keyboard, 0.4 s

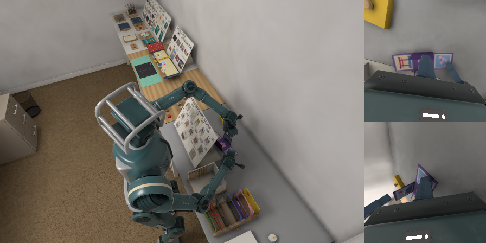R 257 1281 796, 30 66 69, -18 75 -64, 0. L 249 1191 904, 10 98 15, 38 10 -92, 0. Base. Camera 1297, -5 75 66, 100 6 0

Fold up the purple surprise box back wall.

R> d8 w6
